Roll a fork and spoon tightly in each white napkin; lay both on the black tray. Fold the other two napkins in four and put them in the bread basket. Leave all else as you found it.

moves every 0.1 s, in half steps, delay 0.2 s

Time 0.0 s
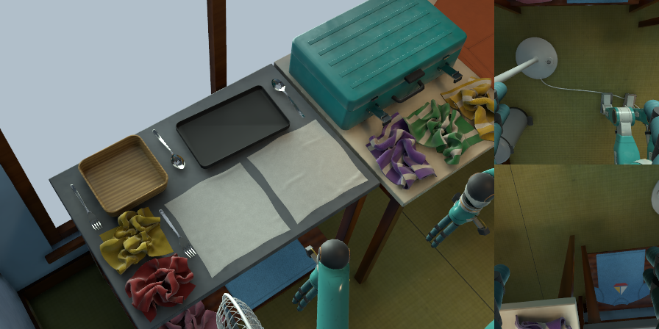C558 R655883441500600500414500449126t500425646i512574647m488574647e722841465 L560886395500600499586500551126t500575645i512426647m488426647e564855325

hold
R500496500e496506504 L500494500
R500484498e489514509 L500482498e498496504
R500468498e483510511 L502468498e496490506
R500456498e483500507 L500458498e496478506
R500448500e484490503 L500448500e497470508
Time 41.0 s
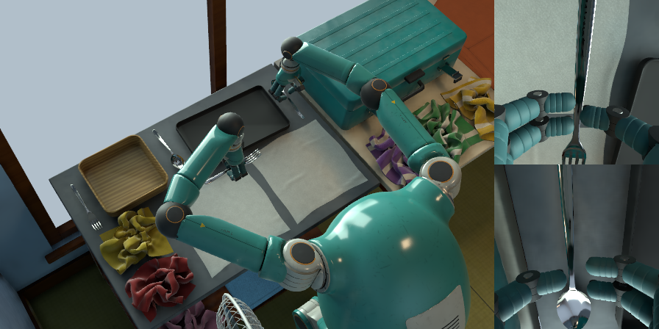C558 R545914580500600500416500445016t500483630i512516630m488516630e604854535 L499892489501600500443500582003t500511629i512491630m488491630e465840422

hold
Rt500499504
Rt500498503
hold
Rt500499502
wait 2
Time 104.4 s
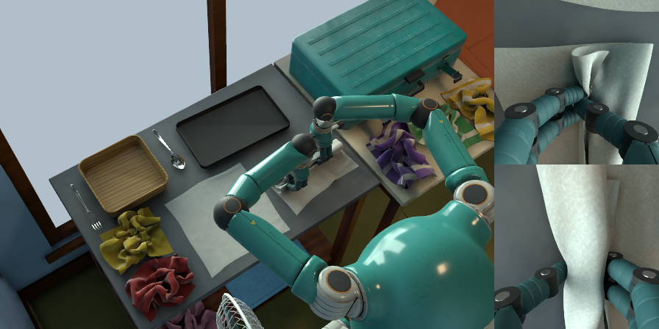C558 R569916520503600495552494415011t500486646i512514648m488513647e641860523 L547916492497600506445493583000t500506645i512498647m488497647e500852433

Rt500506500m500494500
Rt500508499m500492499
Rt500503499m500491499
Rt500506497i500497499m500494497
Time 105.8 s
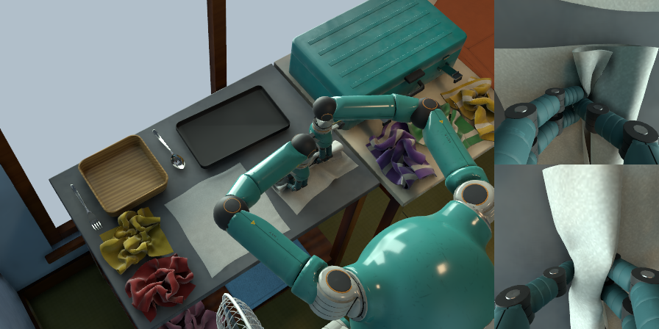C558 R569916520503600495552494415000t500493646i512512646m488508647e641860523 L547916492497600506445493583000t500506645i512498647m488497647e500852433

hold
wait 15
Lt500480488i500516491m500517490
L502500498t500500497i500496498m500497498
L502500496t500525501i500473500m500474500
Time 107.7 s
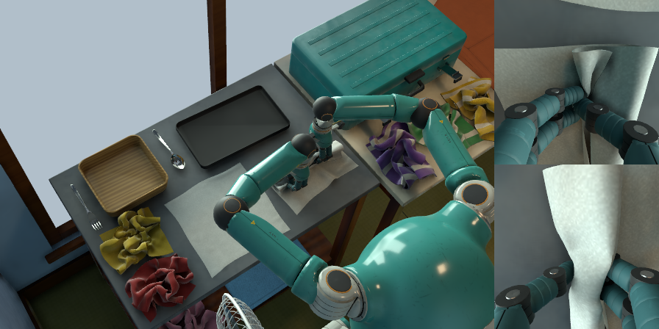C558 R569916520503600495552494415000t500493646i512511646m488508647e641860523 L547916492497600506445493583000t500506645i512498647m488497647e500852433

L502500496500502500500t500531501i500466500m500466500
L502500494t500534501i500466500m500467500
L505498492498500500500t500519500i500481500m500481500
L505498492t500510499m500493499
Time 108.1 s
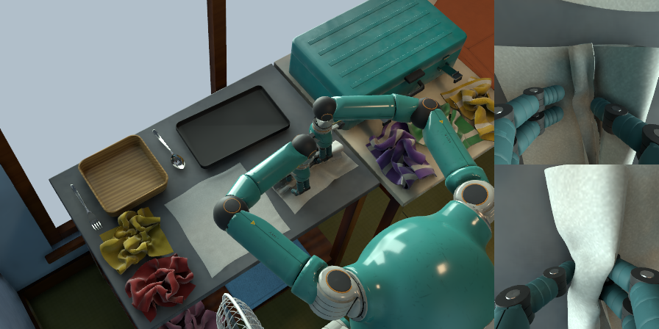C558 R569916520503600495552494415000t500493646i512511646m488508647e641860523 L548916492497600506445493584036t500528646i512474647m488474647e499852433

Rm500494498 L507498492t500505500i500498500
Rt500508497i500497499m500493498 L505498492498500500500
L502496494t500501500
Rt500507497i500498499m500494498 L500492498498502498500t500498500
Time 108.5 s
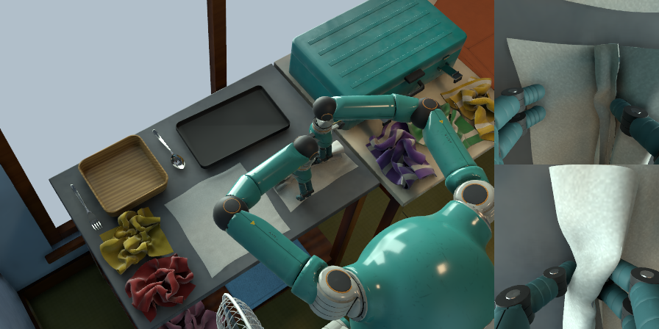C558 R569916520503600495552494415000t500493646i512511646m488508647e641860523 L549915490497600505445494583063t500542645i512462647m488462646e499852433

L500488502498502498500t500497500
Ri500497499 L500482504496500498500t500497500
Rm500493498 L500480506496500498500
L497478508496502498500
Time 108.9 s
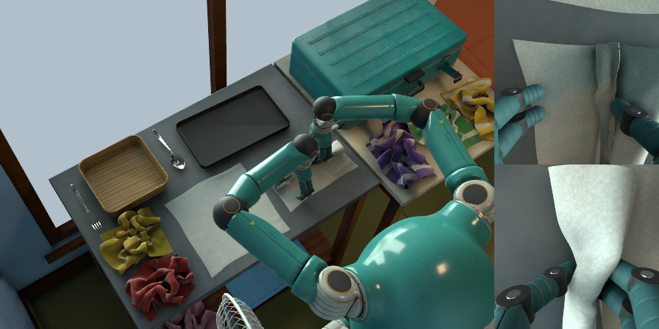C558 R569916520503600495552494415000t500493646i512511646m488508647e641860523 L549913490498600504446496584062t500541645i512462647m488462646e499851433

L495478510
L495482512498502498500
L495488514496500498500
L493496515496500498500
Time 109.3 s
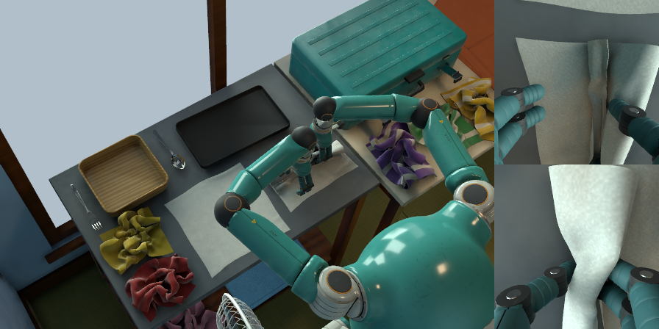C558 R569916520503600495552494415000t500493646i512511646m488508648e641860523 L548908492499600501447499585061t500540645i512462647m488462646e500849434

L492500519496502498500
L492502523496502498500
L490502529496502498500
L487502533496502498500
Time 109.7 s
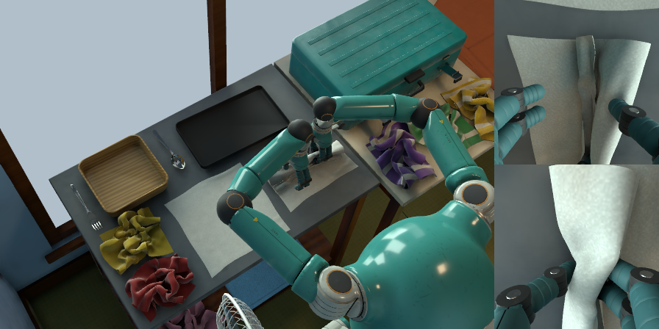C558 R569916520503600495552494415000t500493646i512511646m488508648e641860523 L547908495501600498447502585061t500540645i512462647m488462646e502849435

L487504533
L492502519498500500500
hold
L500500502
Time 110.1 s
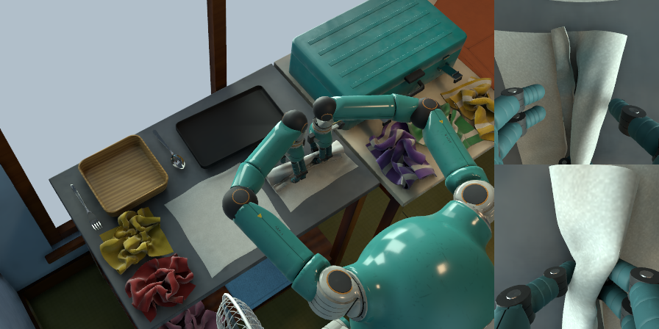C558 R569916520503600495552494415000t500493646i512511646m488508648e641860523 L545908502503600496448505585061t500540645i512462647m488462646e505850439

hold
L500500500
hold
hold
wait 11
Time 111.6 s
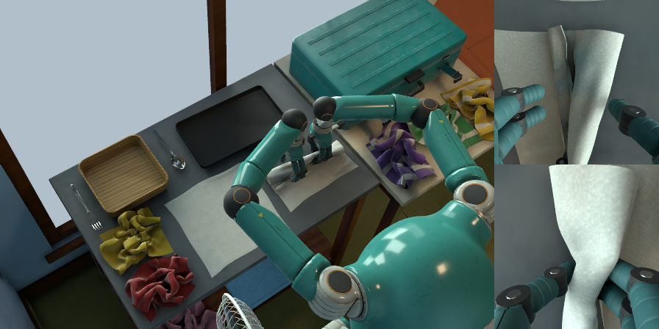C558 R569916520503600495552494415000t500493646i512511646m488508648e641860523 L545908502503600495448505585061t500540645i512462647m488462646e506850440

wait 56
L500502502t500499500i500501500m500501500
L496506506t500497500i500502500m500502500
L493512510t500491499i500507499m500507499
L493516510t500497500i500503500m500503500
L495516508502500500500t500501500i500501500m500500501
L498516504t500503501m500498501
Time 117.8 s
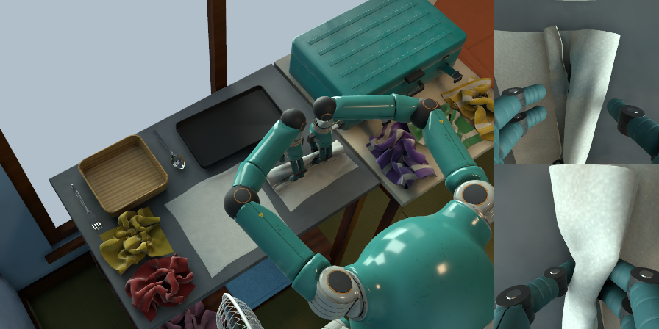C558 R569916520503600495552494415000t500493646i512511646m488508648e641860523 L544909503503600495448505585056t500537645i512464647m488464646e506851440

L500514500i500498500
L500514500i500499500
L500512500
L500512500
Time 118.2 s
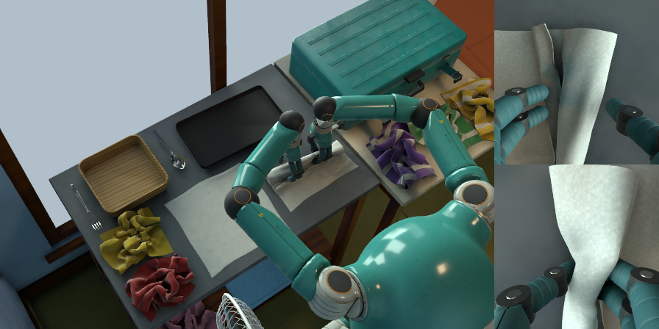C558 R569916520503600495552494415000t500493646i512511646m488508648e641860523 L543913504503600496448505585055t500537646i512465646m488464647e506852440

L500512500
L500508500
L500504500
hold
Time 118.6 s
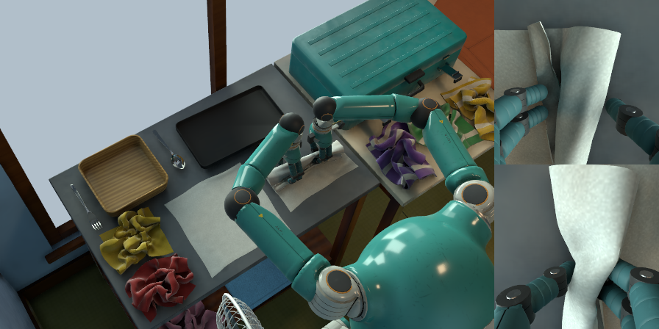C558 R569916520503600495552494415000t500493646i512511646m488508648e641860523 L543915504503600496448505585055t500537646i512464646m488464647e506854440

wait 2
Lt500495500i500504500m500504500
Li500505500m500505500
Lt500495500m500505500
Lt500494500i500505500m500505500
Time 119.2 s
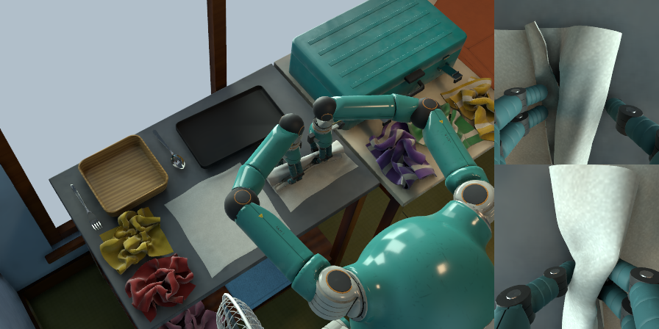C558 R569916520503600495552494415000t500493646i512511646m488508648e641860523 L543916504503600496448505585054t500536646i512465646m488465647e506854440

Lt500494500i500505500m500506500
Lt500494500i500505500
Lt500494500i500505500m500506500
Lt500494500i500505500m500506500
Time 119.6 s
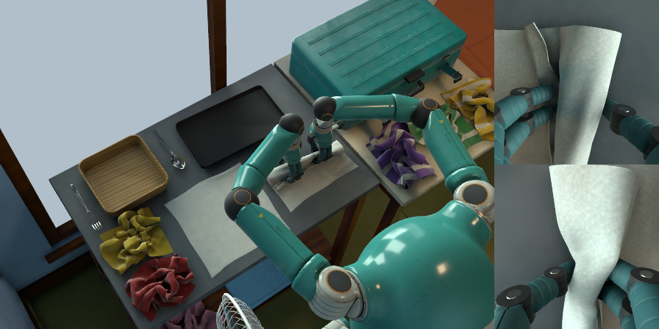C558 R569916520503600495552494415000t500493646i512511646m488508648e641860523 L543916504503600496448505585041t500529646i512471647m488471647e506854440

Lt500494500i500505500m500506500
Lt500494500i500505500m500506500
Lt500494500i500505500m500506500
Lt500494499i500505500m500506499
